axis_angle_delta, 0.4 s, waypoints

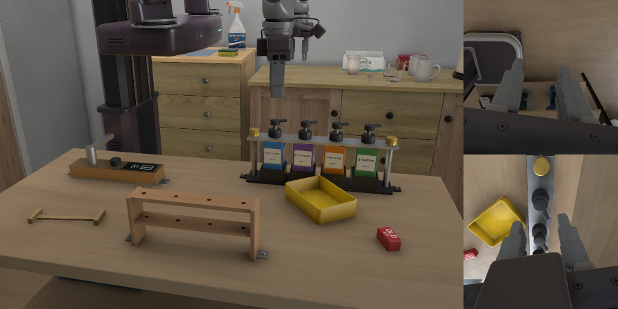R 396 -286 229, -1 0 -100, -25 97 0, 40. L 365 367 202, 0 0 -100, 99 -17 0, 39. Base. Camera 555 -1223 453, -25 89 -38, 96 27 -2

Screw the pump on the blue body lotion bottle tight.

done
